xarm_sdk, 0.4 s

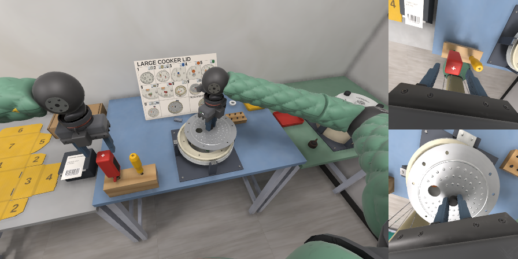R 618 -163 159, -1 0 -100, 61 -79 -1, 21. L 493 215 251, 0 0 -100, 6 -100 0, 62. Base. Head -10 48. Camera 141 -12 688, 66 -11 -74, -17 -99 0
right.set_servo_cartesian([618.1, -162.6, 158.5, -179.5, 0.3, 37.4])
right.set_gripper_position(162)
left.set_servo_cartesian([492.9, 214.6, 250.9, 179.8, -0.1, 3.2])
left.set_gripper_position(481)
base.move(0.0, 0.0, 0.0)
head.move(-9.7, 47.6)

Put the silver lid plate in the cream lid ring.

right.set_servo_cartesian([617.0, -143.2, 126.6, -179.6, 0.1, 39.1])
right.set_gripper_position(0)
left.set_servo_cartesian([492.1, 214.4, 251.3, 179.9, -0.2, 3.2])
